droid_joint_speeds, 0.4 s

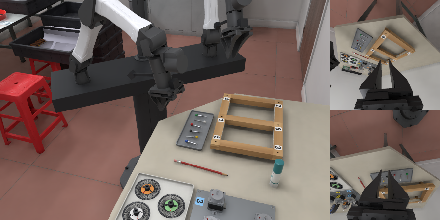R joints 35 34 80 53 88 -1, 411 -52 90, 18 16 -97, -59 81 2, 19. L joints 8 -16 116 48 88 14, 348 242 199, 52 -11 -85, -6 98 -16, 22. Camera 1215 -276 703, -77 22 -60, 32 95 -5

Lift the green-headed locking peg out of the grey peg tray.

[0.37, 0.50, -0.82, 0.15, 0.01, -0.14, 0.75, 0.02, -0.28, 0.52, -0.77, 0.01, 0.11, 0.71]
